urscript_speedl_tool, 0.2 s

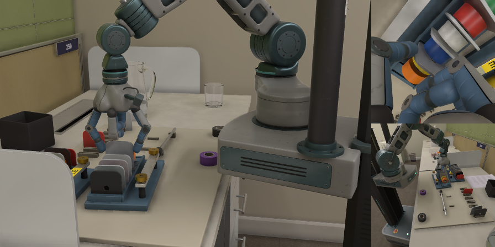R -168 374 1063, 0 100 0, -99 0 10, 65, tips 0 -43 158, -17 0 123, 0 41 157, 22 0 94. Base. Camera 480, 0 29 96, 100 1 0

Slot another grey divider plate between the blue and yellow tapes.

speedl(in_tool([0.001, 0.001, 0.009, 0.00, 0.00, 0.00]), a=5)
rq_move(175)
set_thumb([0.000, 0.000, 0.000])
set_index([0.000, 0.000, 0.000])
set_middle([0.000, 0.000, 0.000])
set_ring([0.000, 0.000, 0.000])
set_base([0.000, 0.000, 0.00])
